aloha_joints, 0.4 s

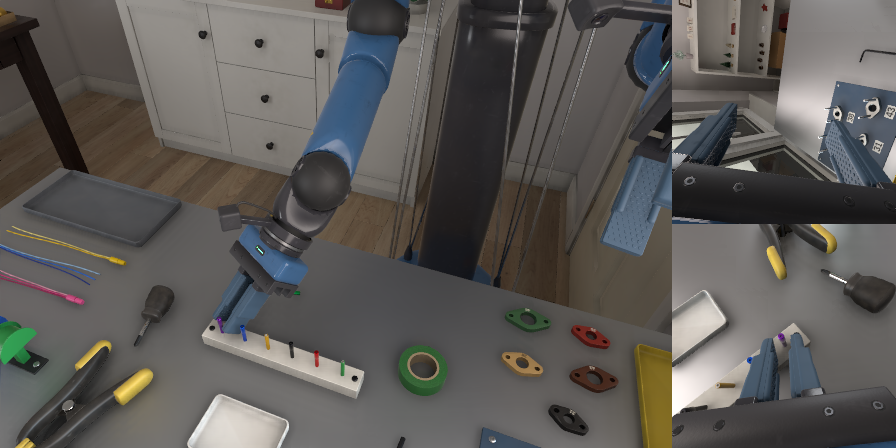R joints 5 -6 84 -35 -44 -127, 506 -341 39, 55 -45 -71, -64 -77 0, 16. L joints -20 8 122 0 -75 94, 585 32 357, 77 -28 -58, -56 14 -81, 94. Torso joints 800. Camera 854 -124 557, -73 -15 -67, -21 98 0
[-0.349, 0.142, 2.130, -0.002, -1.317, 1.636, 1.00, 0.081, -0.099, 1.462, -0.618, -0.773, -2.214, 0.17, 0.800]

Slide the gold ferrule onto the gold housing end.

[-0.348, 0.143, 2.129, 0.000, -1.317, 1.635, 1.00, 0.071, -0.133, 1.549, -0.566, -0.831, -2.226, 0.22, 0.800]
